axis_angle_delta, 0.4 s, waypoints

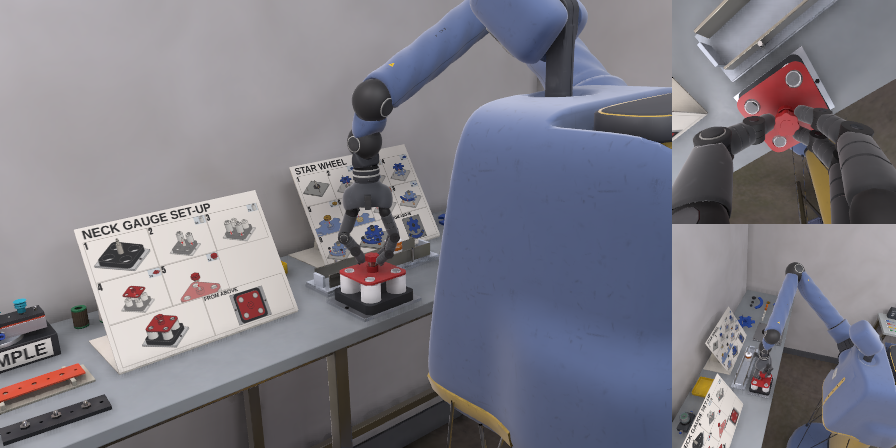R 580 -66 117, -1 0 -100, -62 -78 1, 22, tips 0 -22 175, 15 22 177, -15 22 177. Base. Camera -525 840 629, 77 -57 -29, -61 -79 -6

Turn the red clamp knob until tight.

position: 0.1 -0.2 0.1; rotation: 0.00 -0.01 -1.00 44.8; gripper: 0.7; thumb: 0.0 2.3 -0.9; index: 0.0 -1.7 -0.6; middle: 0.0 -1.7 -0.6
base: 0.0 0.0 0.0
